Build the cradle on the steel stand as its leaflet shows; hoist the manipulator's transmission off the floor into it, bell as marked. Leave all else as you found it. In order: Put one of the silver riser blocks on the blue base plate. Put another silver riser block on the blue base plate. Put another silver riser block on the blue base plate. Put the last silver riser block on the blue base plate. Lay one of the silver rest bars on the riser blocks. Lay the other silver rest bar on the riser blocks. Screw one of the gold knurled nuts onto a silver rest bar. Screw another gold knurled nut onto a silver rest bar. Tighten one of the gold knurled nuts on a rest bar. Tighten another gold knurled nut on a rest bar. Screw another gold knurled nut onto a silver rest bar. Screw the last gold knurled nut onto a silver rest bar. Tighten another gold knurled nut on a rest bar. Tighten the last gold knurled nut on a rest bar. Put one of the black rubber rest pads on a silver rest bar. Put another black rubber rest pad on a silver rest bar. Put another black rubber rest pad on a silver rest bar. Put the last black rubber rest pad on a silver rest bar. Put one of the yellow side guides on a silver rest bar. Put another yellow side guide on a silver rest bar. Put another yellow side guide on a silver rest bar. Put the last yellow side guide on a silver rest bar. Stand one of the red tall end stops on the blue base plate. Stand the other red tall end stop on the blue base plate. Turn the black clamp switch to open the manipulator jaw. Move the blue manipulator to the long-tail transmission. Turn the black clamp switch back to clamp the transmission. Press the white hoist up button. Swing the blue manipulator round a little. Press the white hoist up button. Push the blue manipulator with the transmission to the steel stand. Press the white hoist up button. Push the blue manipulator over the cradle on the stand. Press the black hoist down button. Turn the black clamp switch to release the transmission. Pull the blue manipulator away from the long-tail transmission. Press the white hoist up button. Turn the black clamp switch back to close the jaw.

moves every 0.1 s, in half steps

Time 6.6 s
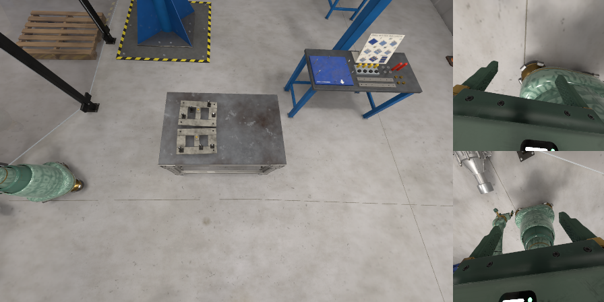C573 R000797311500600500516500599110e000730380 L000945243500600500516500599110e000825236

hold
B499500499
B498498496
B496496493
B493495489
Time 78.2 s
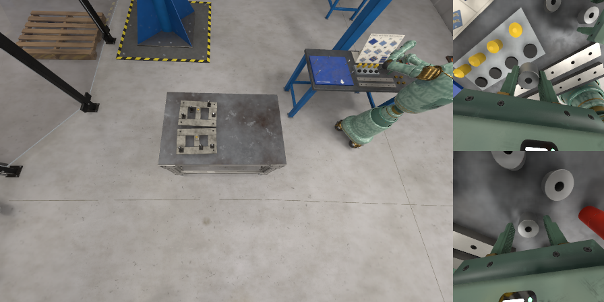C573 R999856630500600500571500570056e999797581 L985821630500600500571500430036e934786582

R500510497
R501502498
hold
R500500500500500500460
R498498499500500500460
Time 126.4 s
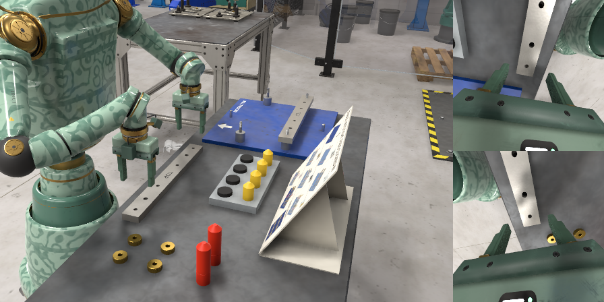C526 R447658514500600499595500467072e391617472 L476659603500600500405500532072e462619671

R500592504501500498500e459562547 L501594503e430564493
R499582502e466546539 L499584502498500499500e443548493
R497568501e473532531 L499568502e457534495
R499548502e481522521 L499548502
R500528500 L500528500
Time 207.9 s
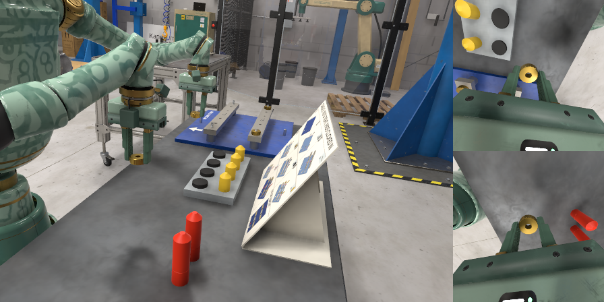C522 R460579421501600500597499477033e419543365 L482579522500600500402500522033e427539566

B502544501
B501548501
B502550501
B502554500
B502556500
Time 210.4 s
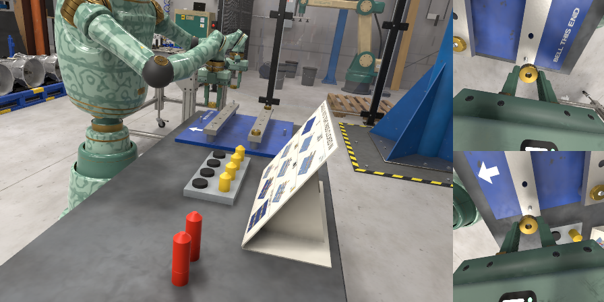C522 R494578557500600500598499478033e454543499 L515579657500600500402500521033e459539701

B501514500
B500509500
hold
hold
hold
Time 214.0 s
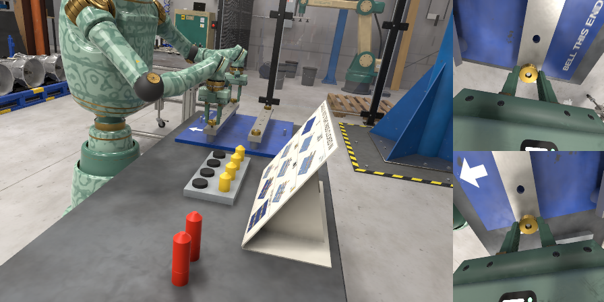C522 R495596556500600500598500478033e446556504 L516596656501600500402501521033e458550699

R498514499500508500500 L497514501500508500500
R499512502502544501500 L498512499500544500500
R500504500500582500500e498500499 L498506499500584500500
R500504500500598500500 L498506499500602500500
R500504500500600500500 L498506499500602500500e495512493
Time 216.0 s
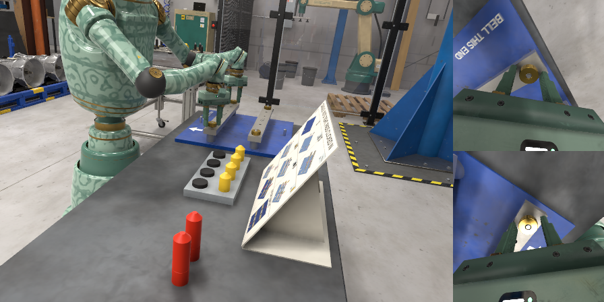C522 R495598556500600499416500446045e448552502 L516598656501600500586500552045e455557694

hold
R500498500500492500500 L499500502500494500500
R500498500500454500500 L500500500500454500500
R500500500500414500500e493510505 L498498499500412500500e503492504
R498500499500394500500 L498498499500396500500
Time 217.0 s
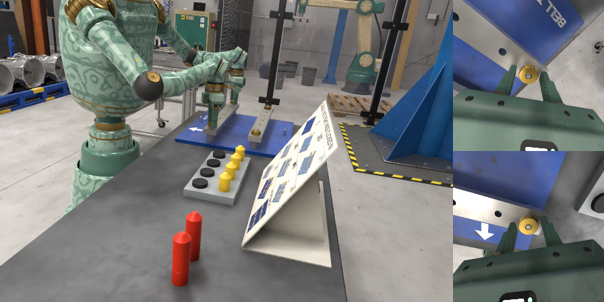C522 R495598556501600500539500408045e446555503 L516598656500600500465500594045e457553697

R500498500500392500500 L500498500500394500500
R498498499498392499500 L498498499500392500500
R498500499498392499500e494508508 L499498502500392500500e500494504
R499500502500392500500 L499500502500392500500
R499500502500392500500 L498500499500394500500
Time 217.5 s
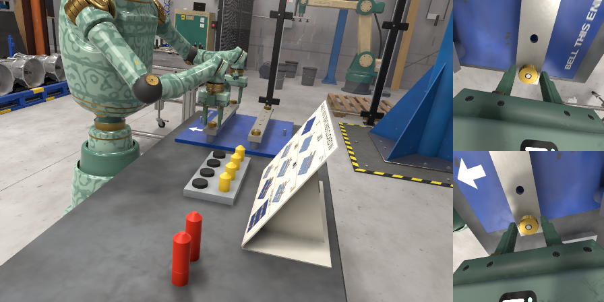C522 R495598556500600500599500487045e445557505 L516598657501600500402501517045e457551698

R498500499500392500500e495510506 L500500500500392500500
R498500499500392500500 L500498500498392499500
R500500500500392500500 L498498499500392500500e501496503
R500498500500392500500 L498498499499392502500
R500498500501392498500e494510508 L500500500497394501500
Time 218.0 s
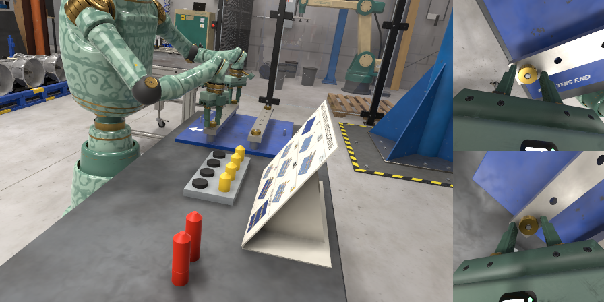C522 R495598556499600500561500579045e444559507 L516598656501600500435500424045e458549700

R500498500501392498500 L500500500500392500500
R498500499498394499500 L498498499500394500500
R498500499498394499500e495508509 L500498500500394500500e501496503
R500500500500392500500 L499500502500394500500
R500498500500392500500e495510511 L497500501498392499500
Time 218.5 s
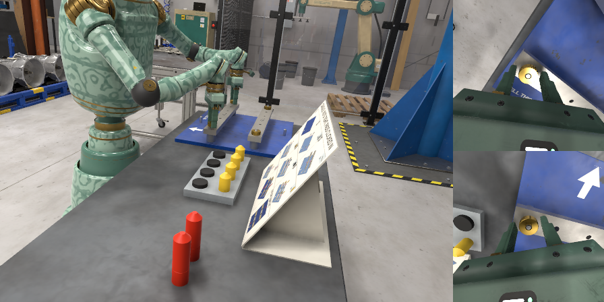C522 R495598556500600500462500592045e443561509 L516598656501600500533500405045e459547701

R498498499500392500500 L500498500498392499500
R497500501500392500500 L500498500499394502500
R500500500500400500500e495508509 L500498500499400502500e502496501
R500500500500438500500 L498500499500438500500
hold
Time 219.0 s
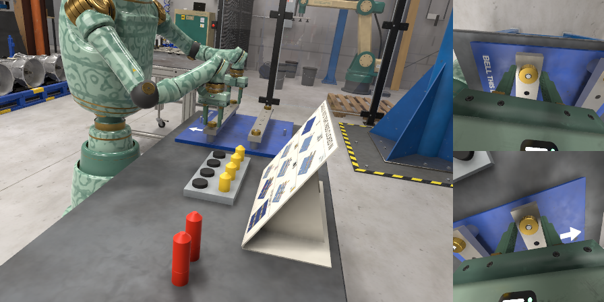C522 R495598556500600500404500528045e442563511 L516598656500600500594500466045e459546701

L498498499500498500500
R500498500500500500460 L500498500500500500460
R500498500500500500460 L499498502500500500460
R499500502500500500461 L499500502500500500467
R500500500
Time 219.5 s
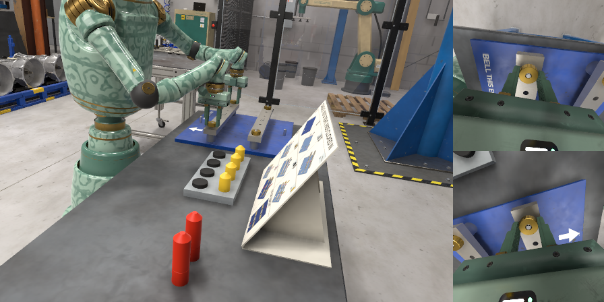C522 R495598556500600500404500527033e442563511 L516598656500600500595500467033e459545701

R500500500500508500500 L500500500500508500500
R500500500500548500500 L500500500500548500500
R500500500500588500500e503494495 L500500500500588500500
R500500500500604500500 L500500500500604500500
R500500500500608500500 L500500500500608500500
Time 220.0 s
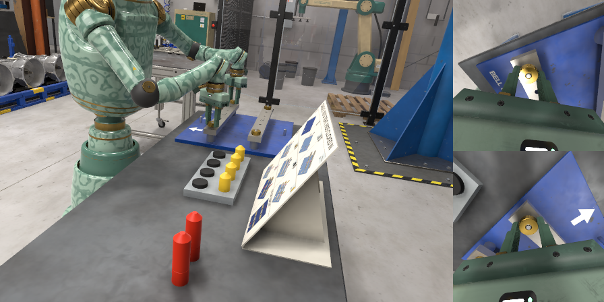C522 R495598556500600500433500574033e442562510 L516598656500600500562500422033e459546701

R500500500500608500500e504496493 L500498500501608498500e496512495
R500500500500608500500 L500498500501608498500
R500500500500608500500 L500498500500608500500
R500500500500608500500e503494495 L500498500500608500500
R500500500500608500500 L500498500500608500500
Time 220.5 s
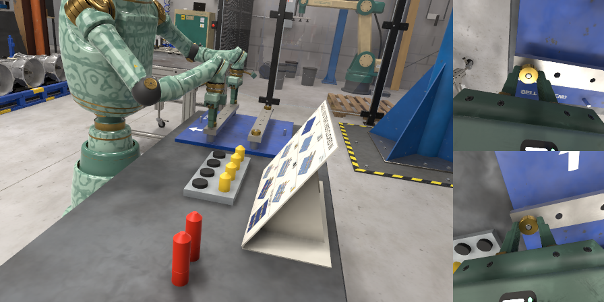C522 R495598556500600500531500595033e444560508 L516598657501600500463500407033e458548700

R500500500500606500500e501496494 L500498500500606500500e496510494
R500500500500608500500 L500498500500610500500
R500498500500608500500 L498498499500608500500
R500498500500608500500e501496494 L498498499501608498500e496510494
R498498499500608500500 L498498499500608500500
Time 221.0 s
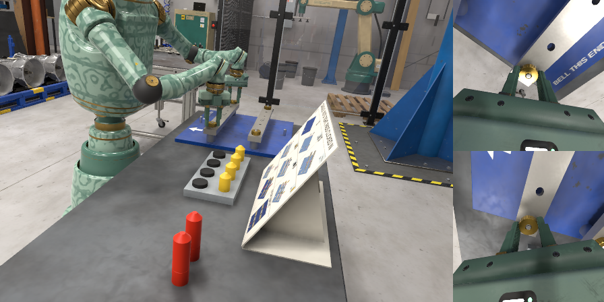C522 R495598556500600500598500522033e445558506 L516598657500600500401500485033e457551699

R498498499500610500500 L498498499500608500500
R498498499500610500500e503494495 L498498499501608498500e496510494
R498498499500606500500 L498498499500608500500
R498498499500608500500 L498498499500610500500
R498498499500608500500e503494495 L498498499500608500500e495510493
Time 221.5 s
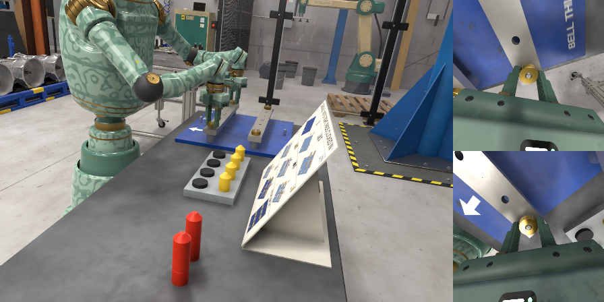C522 R495598556500600500567500426033e446556504 L516598657500600500438500578033e457553697

R498498499500608500500 L498498499500608500500
R498498499500608500500 L498498499498608499500
R498498499500608500500e505494496 L498498499500608500500e495510493
R498498499500608500500 L498498499500608500500
R498498499500608500500 L498498499498608499500
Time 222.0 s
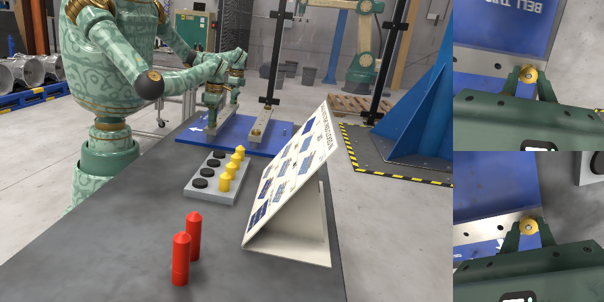C522 R495598556501600500470500405033e447554502 L516598656500600500536500593033e456555695

R498498499500608500500e504492497 L497498501500608500500e495510493
R498498499500600500500 L497498501500600500500
R498498499500562500500 L497496501500562500500
hold
hold
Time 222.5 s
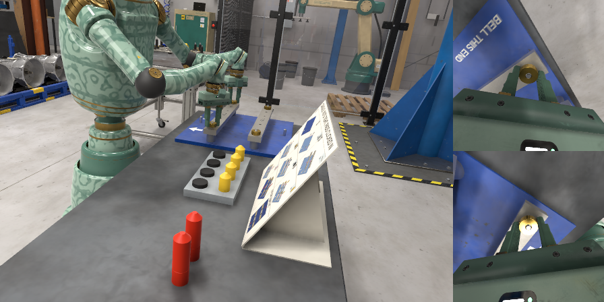C522 R495598556501600500416500446033e448552501 L516598656500600500588500548033e455557694

hold
R498498499500500500512 L497496501500500500512
hold
hold
L500500500
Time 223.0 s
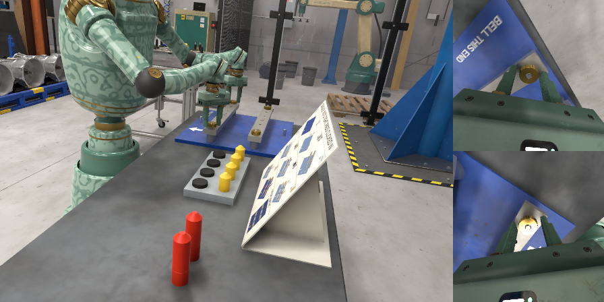C522 R495598556501600500416500446045e448552501 L516598657500600500588500548045e455557694

R500500500500474500500 L500500500500476500500
R499498502500430500500e497508505 L498500499500434500500e501498503
R499498502500402500500 L498498499500408500500
R500500500500394500500 L500498500500402500500
R500500500500392500500e495510506 L500498500500398500500e502492505
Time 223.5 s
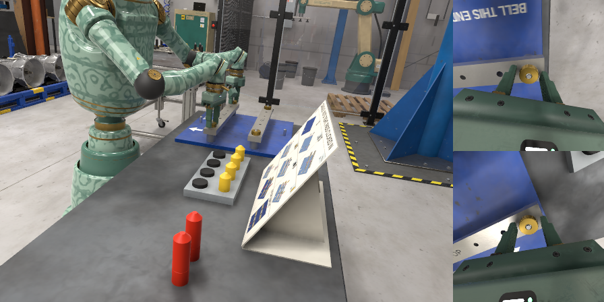C522 R495598556500600500467500406045e447553502 L516598657500600500543500590045e456555695

R498498499500394500500 L500500500500400500500
R498498499498390499500 L498500499500398500500
R500500500498392499500e495510506 L500498500500398500500e502494505
R500500500500394500500 L500498500500402500500
R500498500500394500500 L498500499500402500500
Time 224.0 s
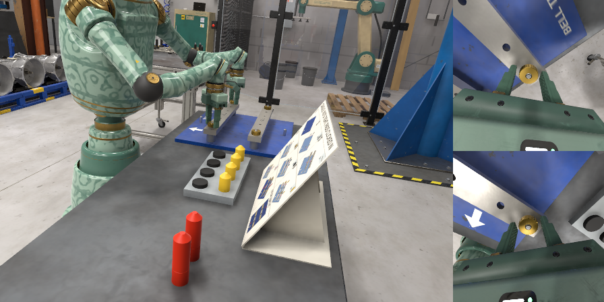C522 R495598556500600500565500424045e446556504 L516598656500600500449500586045e457553697

R497498501500392500500e495508506 L500498500500400500500e502492505
R497500501500392500500 L499498502500400500500
R500500500500392500500 L497498501500398500500
R500498500498392499500e495508509 L498498499500400500500e503494504
R498498499498392499500 L500500500500400500500
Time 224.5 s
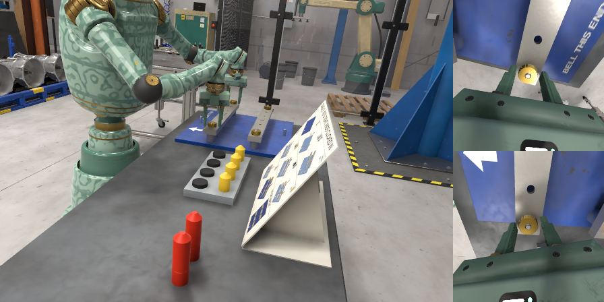C522 R495598556500600500598500518045e445558506 L516598656501600500400501507045e457551698

R498500499500394500500 L500500500500400500500
R500500500500392500500e494510508 L500498500498400499500e503494504
R500500500500392500500 L498498499498400499500
R500498500500392500500 L497498501499400502500
R498498499500392500500e494510508 L500498500499400502500
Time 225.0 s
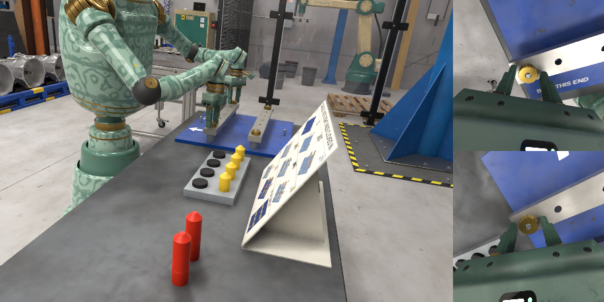C522 R495598556500600500534500594045e444559507 L516598657500600500438500421045e458549700

R498500499500394500500 L500500500500400500500
R500500500500394500500 L499500502500400500500e501498503
R500498500500394500500 L498498499500400500500
R500498500500392500500e493508510 L498498499500398500500
R500498500501392498500 L500498500498398499500
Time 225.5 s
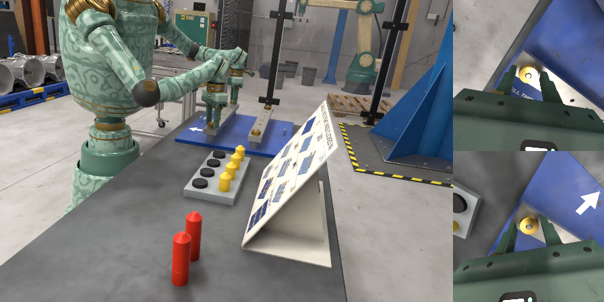C522 R495598555500600499436500577045e443562510 L516598656500600500531500405045e459547701

R497500501500392500500 L500500500498400499500
R498500499500416500500 L500500500500400500500e502498501
R500500500500462500500 L500498500500402500500
L498498499500424500500
L497498501500464500500
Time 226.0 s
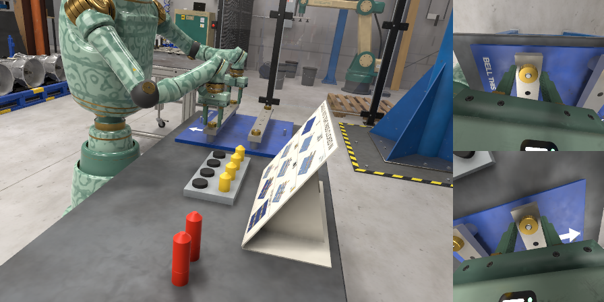C522 R495598556500600499404500528045e442563511 L516598656500600500593500464045e459545702

hold
hold
R500498500500500500460 L500498500500502500460
R500498500500500500460 L500498500500500500460
R500500500500500500467 L500500500500500500460
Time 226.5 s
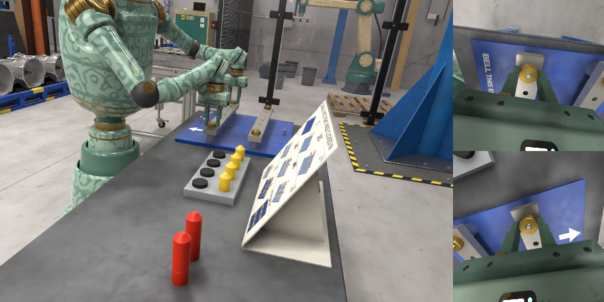C522 R495598556500600499404500528033e442563511 L516598657500600500595500469033e459545702

L498500499500500500490
R500500500500526500500e497504501 L498500499500526500490
R500500500500570500500 L498500499500570500490
R500500500500598500500 L498500499500598500500
R500500500500608500500e501494494 L498500499500608500500e494512495
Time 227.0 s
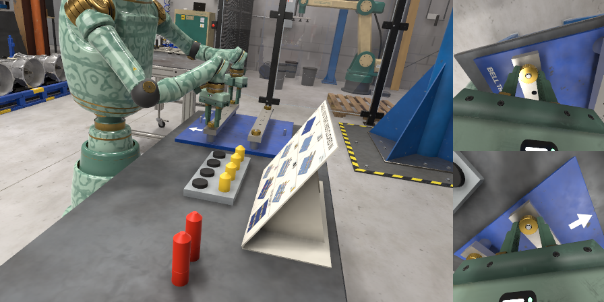C522 R495598556500600499426500567033e443562510 L516598657501600500572500430033e459545702

R500500500500610500500 L498500499500610500500
R500498500500610500500 L498500499500610500500
R500498500500610500500e504496493 L498500499500608500500
R500498500500608500500 L498500499500608500500
R500498500500608500500 L498500499500608500500e496512494
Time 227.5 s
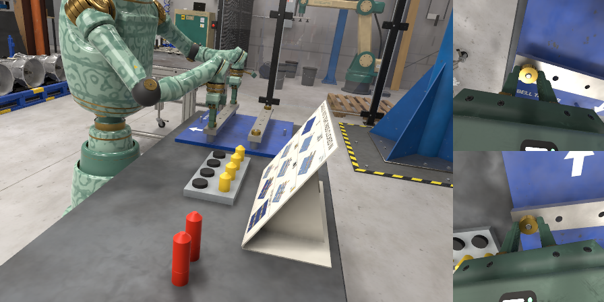C522 R495598556500600500521500598033e444560508 L516598657501600500475500403033e458548700

R500498500500610500500 L498500499500610500500
R500498500500608500500e501494494 L498498499500608500500
R500498500500608500500 L498498499500608500500
R500498500500610500500 L498498499500610500500e496510494
R498498499500608500500 L498498499501608498500
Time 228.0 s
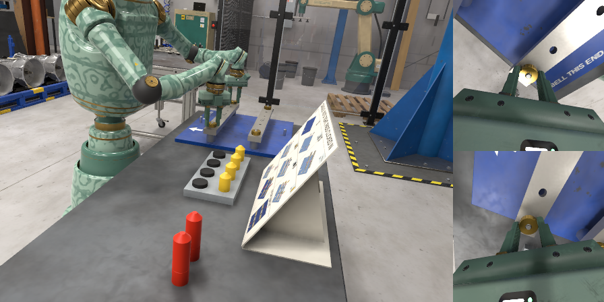C522 R495598556500600501595500530033e445558506 L516598656500600500404500473033e458550699

R498498499500608500500e503496495 L498498499501608498500
R498498499500606500500 L498498499500606500500
R498498499500606500500 L497498501500608500500e495510493
R498498499500608500500 L500498500501608498500
R498498499500608500500e504494497 L500498500501606498500
